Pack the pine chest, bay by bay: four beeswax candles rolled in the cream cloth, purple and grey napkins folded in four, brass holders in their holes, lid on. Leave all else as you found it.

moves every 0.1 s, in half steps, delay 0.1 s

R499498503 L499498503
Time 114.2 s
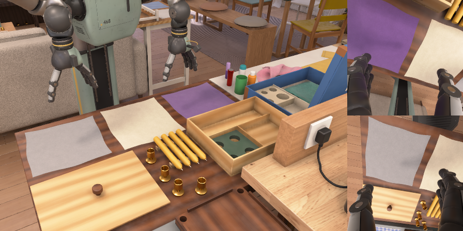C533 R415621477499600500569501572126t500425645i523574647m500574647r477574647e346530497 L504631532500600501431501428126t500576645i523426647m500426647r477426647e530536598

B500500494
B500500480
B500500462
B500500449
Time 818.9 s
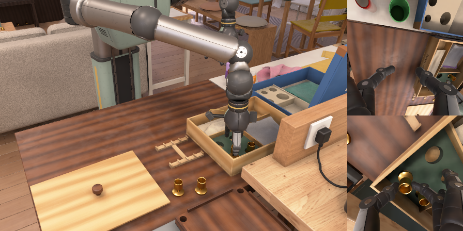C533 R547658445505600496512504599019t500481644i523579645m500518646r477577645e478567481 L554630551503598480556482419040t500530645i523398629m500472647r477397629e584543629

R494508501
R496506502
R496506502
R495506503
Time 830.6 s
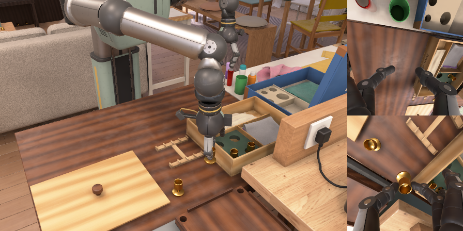C533 R526643427509599508526490596020t500480645i523579645m500518646r477579645e459558465 L554630551503598480556482419040t500530645i523398629m500472647r477397629e584543629

R533496564e509486509
R532498562
R534498563
R534498563
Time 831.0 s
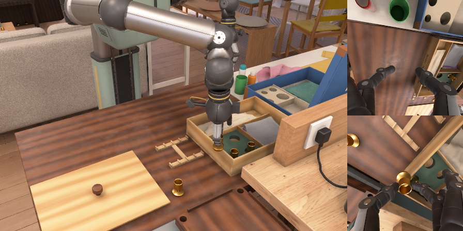C533 R533642440509599508526490596020t500480645i523579645m500518646r477579645e460555467 L554630551503598480556482419040t500530645i523398629m500472647r477397629e584543629

R532498562
R532498562
R533498562
R533498562
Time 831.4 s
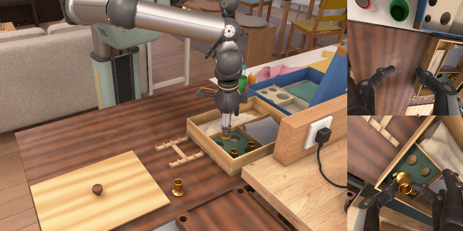C533 R541642454509599508526490596020t500480645i523579645m500518646r477579645e465555470 L554630551503598480556482419040t500530645i523398629m500472647r477397629e584543629

R532498562
R529506557
R524518546
R516528532
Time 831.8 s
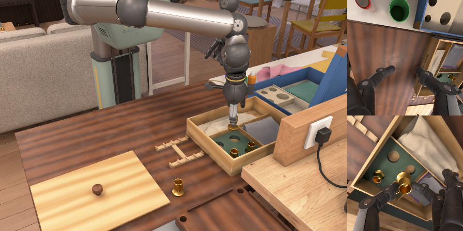C533 R549642467509599508526490596020t500480645i523579645m500518646r477579645e471556475 L554630551503598480556482419040t500530645i523398629m500472647r477397629e584543629

R507532519501500497500
R501530506
R497526504
R497520504
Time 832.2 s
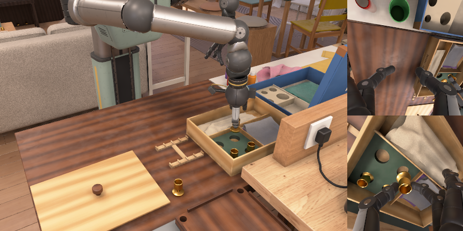C533 R552649472509599508526489596020t500480645i523579645m500518646r477579645e473561476 L554630551503598480556482419040t500530645i523398629m500472647r477397629e584543629

R497518504
R499516503
R499510503
R496506502
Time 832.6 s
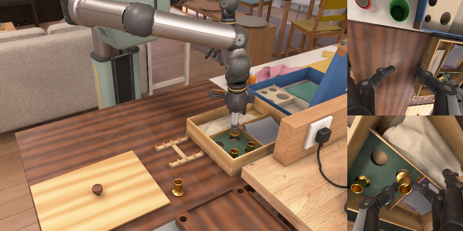C533 R552654472510599508526489596020t500480645i523579645m500518646r477579645e474564476 L554630551503598480556482419040t500530645i523398629m500472647r477397629e584543629

hold
hold
R496498502
hold
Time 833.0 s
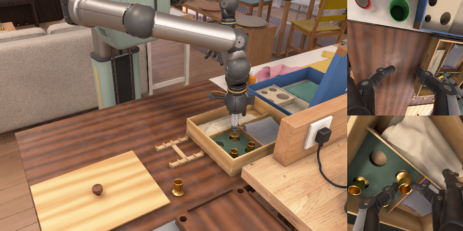C533 R552655472510599508526489596020t500480645i523579645m500518646r477579645e474564476 L554630551503598480556482419040t500530645i523398629m500472647r477397629e584543629

hold
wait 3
R496496497
hold
hold
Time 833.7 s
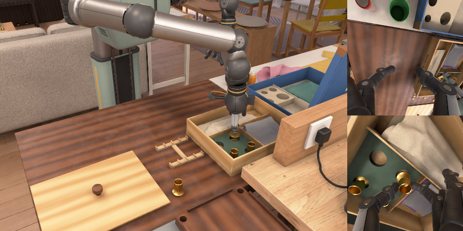C533 R552655472510599508526489596020t500480645i523579645m500518646r477579645e474564476 L554630551503598480556482419040t500530645i523398629m500472647r477397629e584543629

R498498501
hold
hold
hold
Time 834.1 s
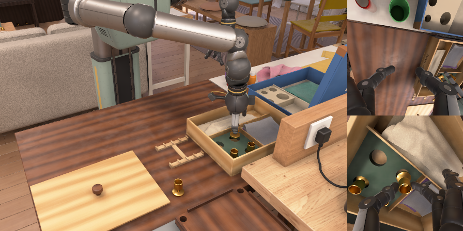C533 R553655472510599508526489596020t500480645i523579645m500518646r477579645e474564477 L554630551503598480556482419040t500530645i523398629m500472647r477397629e584543629

R496498500
R496500500
R497502499
R499502498
R500504500
R498506501
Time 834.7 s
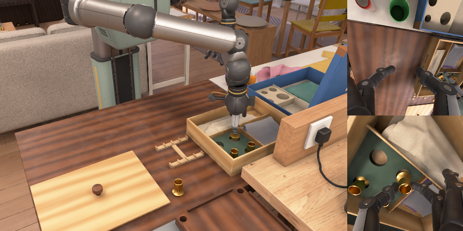C533 R553656472510599508526489596020t500480645i523579645m500518646r477579645e475565477 L554630551503598480556482419040t500530645i523398629m500472647r477397629e584543629

R496506500
R496506500
R496506500
R498506501
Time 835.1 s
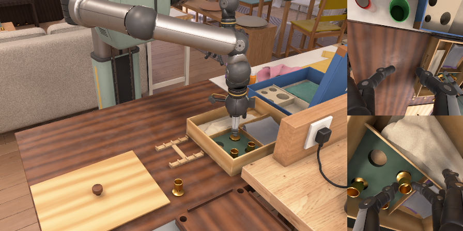C533 R553658472510599508526489596020t500480645i523579645m500518646r477579645e475566477 L554630551503598480556482419040t500530645i523398629m500472647r477397629e584543629

R498506501
R496506502
R496506500
R496506500
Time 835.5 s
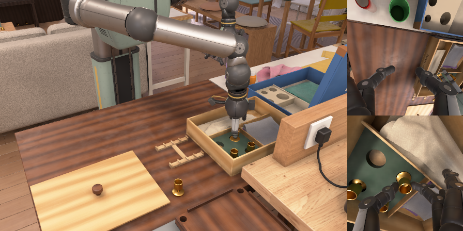C533 R553660472510599508526489596020t500480645i523579645m500518646r477579645e475567477 L554630551503598480556482419040t500530645i523398629m500472647r477397629e584543629

R496506502
R496504502
R497502499
hold
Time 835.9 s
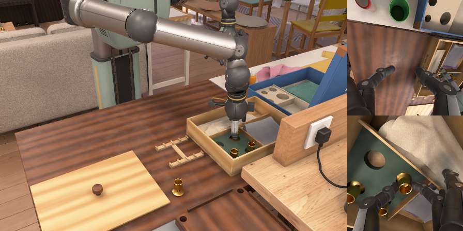C533 R553662472510599508526489596020t500480645i523579645m500518646r477579645e475568477 L554630551503598480556482419040t500530645i523398629m500472647r477397629e584543629

R496500502
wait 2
Rt500507498i500499500m500490497
Rt500502499m500496499
Rt500499500i500501500m500501500
Ri500501500
Rt500499500m500501500
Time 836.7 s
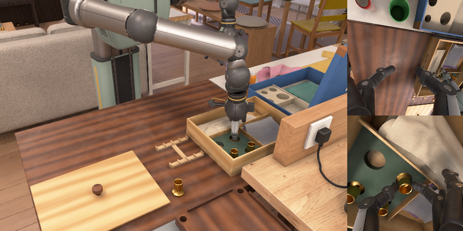C533 R553662472510599508526490596022t500479645i523578645m500519646r477579645e476568478 L554630551503598480556482419040t500530645i523398629m500472647r477397629e584543629

Rt500499500
Rt500497500m500503500
Rt500492500i500508496m500507500r500508496
Rt500492500i500513492m500507500r500514492
Rt500494500i500517489m500506500r500514492
Ri500515489r500512492
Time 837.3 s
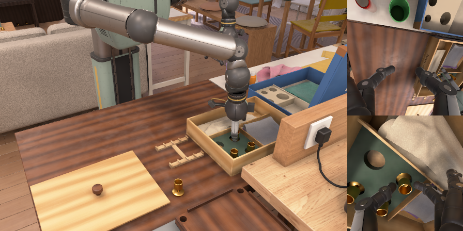C533 R553662472510599508526489596034t500473645i523585642m500525646r477585642e476569478 L554630551503598480556482419040t500530645i523398629m500472647r477397629e584543629

Ri500511491r500510493
Ri500507494
Ri500504497r500506495
hold
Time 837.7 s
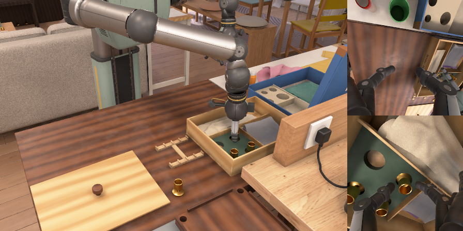C533 R553662472510599508526489596040t500470645i523600631m500528647r477598633e476569478 L554630551503598480556482419040t500530645i523398629m500472647r477397629e584543629

Ri500501499r500504496
hold
Rr500502498
hold
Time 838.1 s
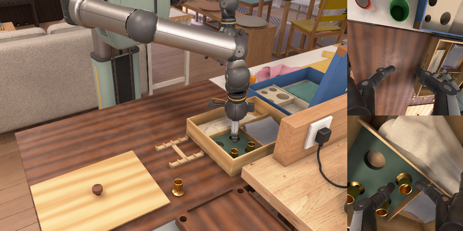C533 R553662472510599508526489596040t500470645i523602629m500528647r477599632e476569478 L554630551503598480556482419040t500530645i523398629m500472647r477397629e584543629

Rr500503498
R496496500r500504496
R496492500r500503497
R496480502r500501499
R496468500
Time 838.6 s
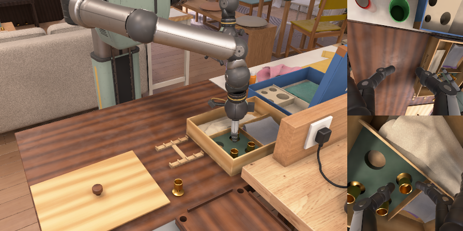C533 R553661471510599508526490596040t500470645i523602629m500528647r477602629e475568477 L554630551503598480556482419040t500530645i523398629m500472647r477397629e584543629

R493456495e498472501
R485448488e491464496
R474448475
R464456464
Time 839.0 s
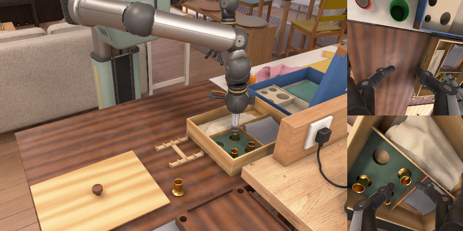C533 R552653470510599508526490596040t500470645i523602629m500528647r477602629e473562476 L554630551503598480556482419040t500530645i523398629m500472647r477397629e584543629

R458474456501496502500
R452490450500492504500
R453498448500490504500
R451500448501490502500
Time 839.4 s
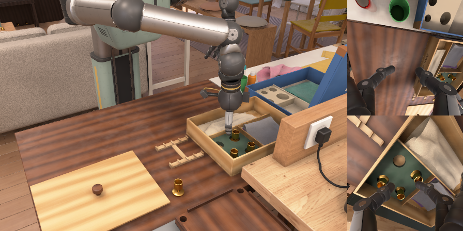C533 R545647462509599509524490597040t500470645i523602629m500528647r477602629e467558471 L554630551503598480556482419040t500530645i523398629m500472647r477397629e584543629

R451500448501492502500
R449500448499492503500
R451500448499492503500
R451498448501492502500
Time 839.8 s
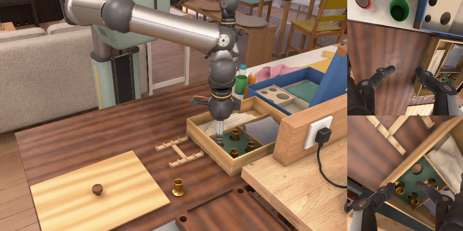C533 R533647449506599509516490598040t500470645i523602629m500528647r477602629e461557466 L554630551503598480556482419040t500530645i523398629m500472647r477397629e584543629

R451498448501492502500
R451500448499490503500
R451500448499492503500
R452500450499492503500
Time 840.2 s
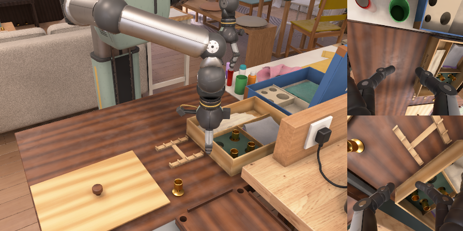C533 R523647438504599510510490599040t500470645i523602629m500528647r477602629e456556464 L554630551503598480556482419040t500530645i523398629m500472647r477397629e584543629

R452500450501492502500
R451500448499492503500
R452502450499492503500
R453506452501492502500e509504504
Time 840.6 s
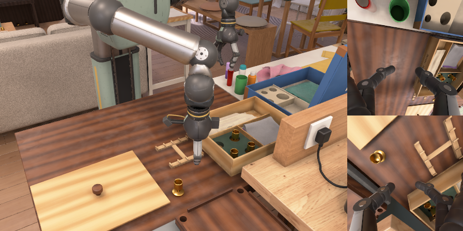C533 R513648426502599510504490599040t500470645i523602629m500528647r477602629e453557462 L554630551503598480556482419040t500530645i523398629m500472647r477397629e584543629

R454514454501494502500e507514501
R462518461
R467522470
R477516478
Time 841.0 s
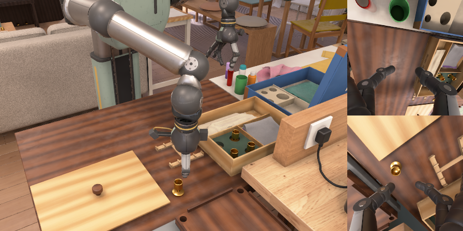C533 R504651416500599511500489599040t500470645i523602629m500528647r477602629e453559462 L554630551503598480556482419040t500530645i523398629m500472647r477397629e584543629

R485510488
R492504497
hold
hold
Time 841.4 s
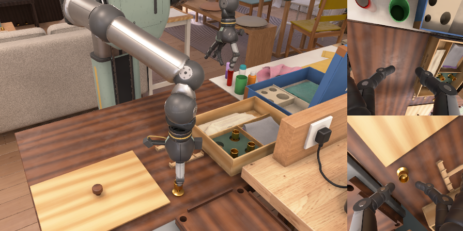C533 R501653412500599511500489599040t500470645i523602629m500528647r477602629e453561461 L554630551503598480556482419040t500530645i523398629m500472647r477397629e584543629

hold
hold
hold
R497498504
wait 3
R497500504
R497504504
R496508505
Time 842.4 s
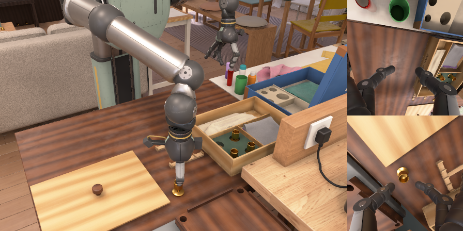C533 R501653413500599511500489599040t500470645i523602629m500528647r477602629e453561461 L554630551503598480556482419040t500530645i523398629m500472647r477397629e584543629

R495514503
R495518503
R497520504
R497522504
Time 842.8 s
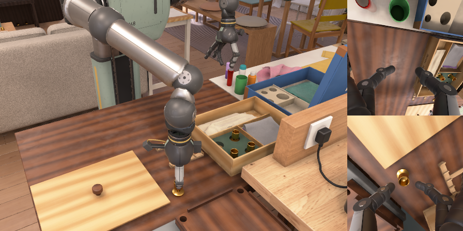C533 R501656413500599511500489599040t500470645i523602629m500528647r477602629e453563461 L554630551503598480556482419040t500530645i523398629m500472647r477397629e584543629

R497522504
R497518504
R496514502
R496510502
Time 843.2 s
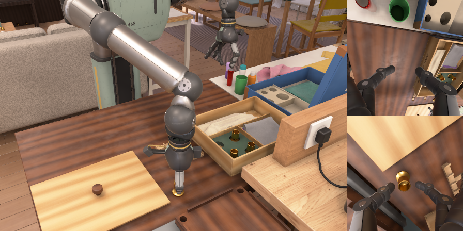C533 R501662413500599511500489599040t500470645i523602629m500528647r477602629e453566461 L554630551503598480556482419040t500530645i523398629m500472647r477397629e584543629

hold
R497502504
R496500502
hold
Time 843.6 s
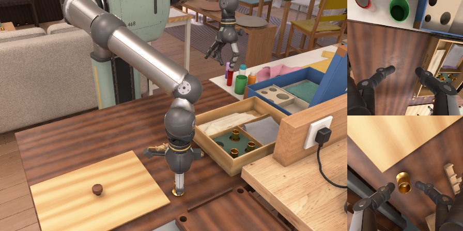C533 R501663413500599511500489599040t500470645i523602629m500528647r477602629e454567461 L554630551503598480556482419040t500530645i523398629m500472647r477397629e584543629

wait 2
Rt500503500m500497500
Rt500505500m500495500
hold
Rt500505500m500495500
Rt500505500m500495500
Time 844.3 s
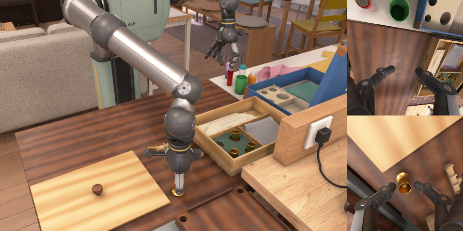C533 R501663413500599511500489599033t500474645i523602629m500524646r477602629e454567461 L554630551503598480556482419040t500530645i523398629m500472647r477397629e584543629

Rt500505500m500495500
Rt500505500m500495500
Rt500505500m500495500
Rt500501499m500498499
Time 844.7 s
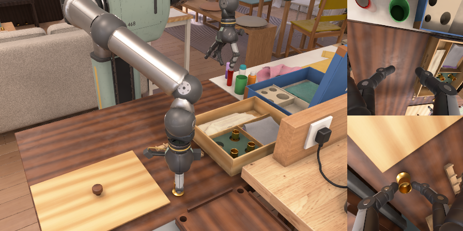C533 R501663413500599511500489599023t500479645i523602629m500519647r477602629e454567461 L554630551503598480556482419040t500530645i523398629m500472647r477397629e584543629

Rt500504498i500499501m500492497r500498502
Rt500508497i500496503m500487495r500494505
Rt500510497i500494505m500486495
Ri500494505m500486495r500494505
Rt500510497i500494505r500494505
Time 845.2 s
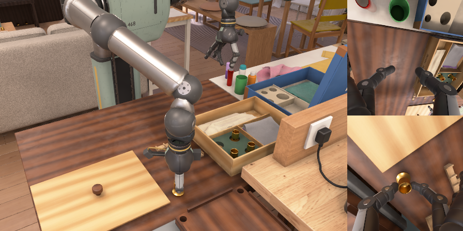C533 R501663413500599511500489599021t500479645i523599631m500518646r477598633e454567461 L554630551503598480556482419040t500530645i523398629m500472647r477397629e584543629

Ri500493505r500493505
Ri500493504r500493505
Ri500493504
Ri500493504r500495503
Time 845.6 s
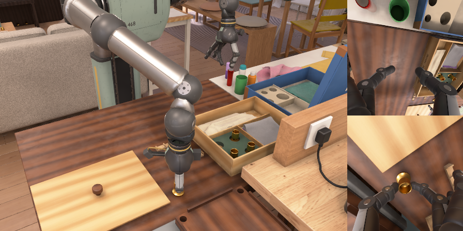C533 R501663413500599511500489599020t500480645i523592637m500518646r477591639e454567461 L554630551503598480556482419040t500530645i523398629m500472647r477397629e584543629

hold
Ri500496503
Ri500496503r500497502
R497498504i500495503r500497502
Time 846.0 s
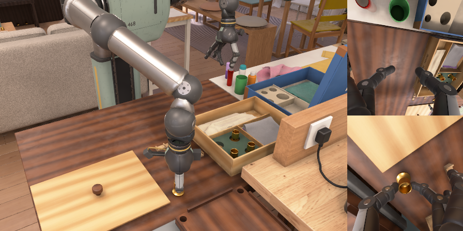C533 R501663413500599511500489599020t500480645i523585641m500518646r477586642e454567461 L554630551503598480556482419040t500530645i523398629m500472647r477397629e584543629

Ri500494503
R497496504i500495502r500499500
R497494504500498500500
R496486502500494500500
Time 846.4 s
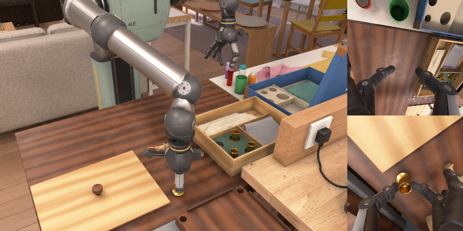C533 R501663413500599511500489599020t500480645i523579644m500518646r477583643e454567461 L554630551503598480556482419040t500530645i523398629m500472647r477397629e584543629

R496474502500488500500r500498501
R499460507500482500500
R502448513500478500500
R510442520500482500500
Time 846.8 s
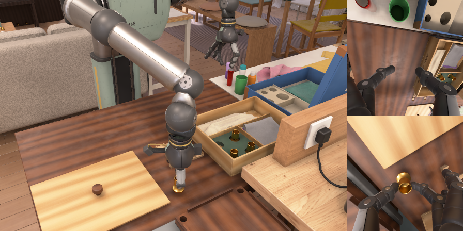C533 R501658413499599511491489599020t500480645i523578645m500518646r477582644e454564461 L554630551503598481556482419040t500530645i523398629m500472647r477397629e584543629

R519442533
R527448545500498500500
R530454550
R534466554
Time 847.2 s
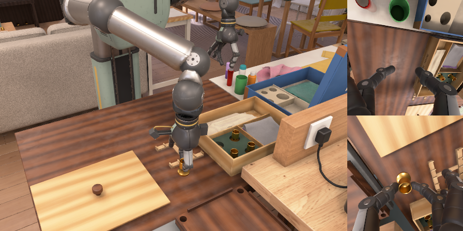C533 R506646419498599510483490598020t500480645i523578645m500518646r477581644e453554462 L554630551503598480556482419040t500530645i523398629m500472647r477397629e584543629

R536480558
R538494561
R540498561
R540498561
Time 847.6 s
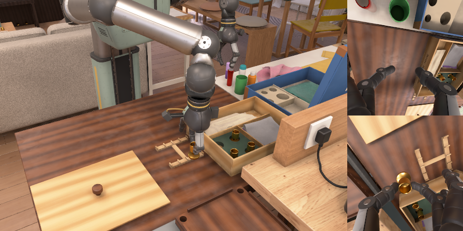C533 R514642431498599510483490598020t500480645i523578645m500518646r477581644e454551464 L554630551503598480556482419040t500530645i523398629m500472647r477397629e584543629

R540498561
R540498561
R539498559
R539498559e529498521
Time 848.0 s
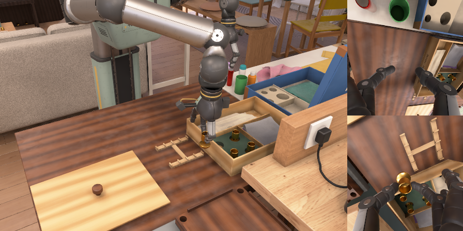C533 R524642444498599510483490598020t500480645i523578645m500518646r477581644e459550467 L554630551503598480556482419040t500530645i523398629m500472647r477397629e584543629

R540498561
R535504556
R532516549
R522526534
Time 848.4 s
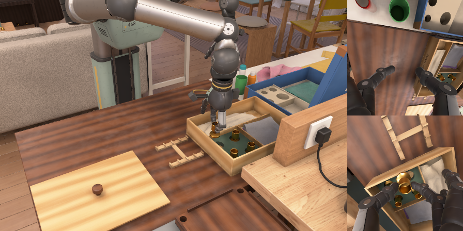C533 R532642456498599510483489598020t500480645i523578645m500518646r477581644e465550471 L554630551503598480556482419040t500530645i523398629m500472647r477397629e584543629

R510532520
R502530508
R498526505
R498522505
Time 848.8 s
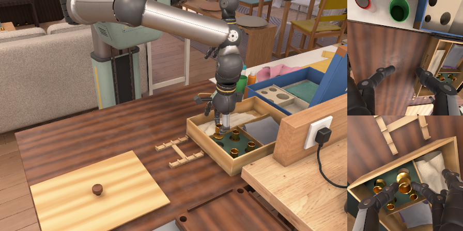C533 R536648462497599510483489598020t500480645i523578645m500518646r477581644e469555473 L554630551503598480556482419040t500530645i523398629m500472647r477397629e584543629

R498520505
R499514503
R498512501499500498500
R498508501
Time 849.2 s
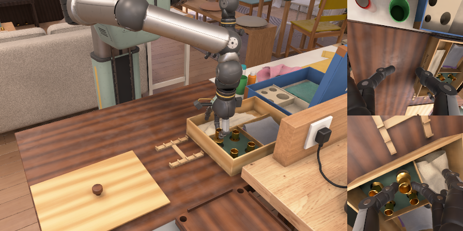C533 R537654463498599510483489598020t500480645i523578645m500518646r477581644e469558473 L554630551503598480556482419040t500530645i523398629m500472647r477397629e584543629

hold
R496498502
R496498502
hold
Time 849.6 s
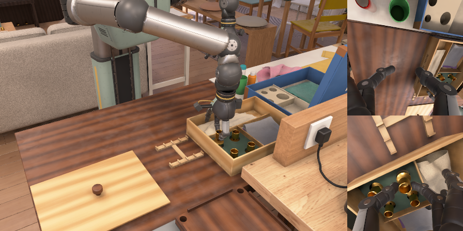C533 R537655463498599510483490598020t500480645i523578645m500518646r477581644e469559473 L554630551503598480556482419040t500530645i523398629m500472647r477397629e584543629

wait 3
R498500501
R498502501
R498504501
R497504499
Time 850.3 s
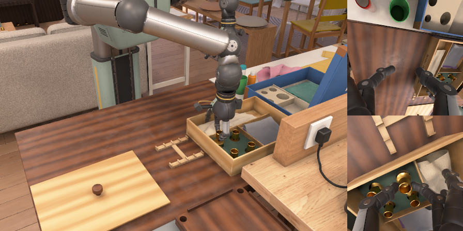C533 R537656463498599510483490598020t500480645i523578645m500518646r477581644e470559473 L554630551503598480556482419040t500530645i523398629m500472647r477397629e584543629

R497506499
R496506502
R496506502
R496506502
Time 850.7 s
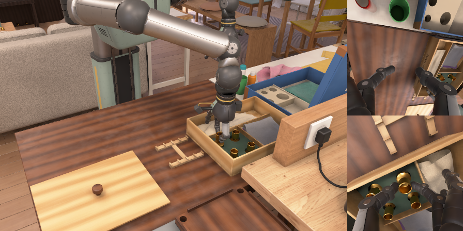C533 R537657463498599510483490598020t500480645i523578645m500518646r477581644e470560473 L554630551503598480556482419040t500530645i523398629m500472647r477397629e584543629

R496506502
R496506500
R497506499
R497508499
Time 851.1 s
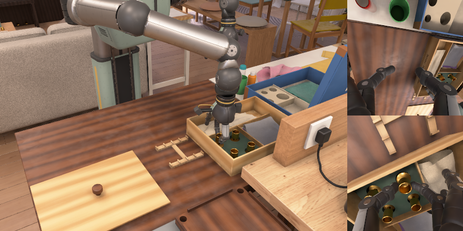C533 R537659463498599510483490598020t500480645i523578645m500518646r477581644e470561473 L554630551503598480556482419040t500530645i523398629m500472647r477397629e584543629

R496506502
R496504502
R496504500
hold
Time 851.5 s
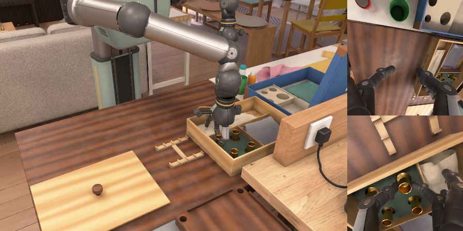C533 R537661463498599510483490598020t500480645i523578645m500518646r477581644e470562473 L554630551503598480556482419040t500530645i523398629m500472647r477397629e584543629

R497500499
hold
hold
hold
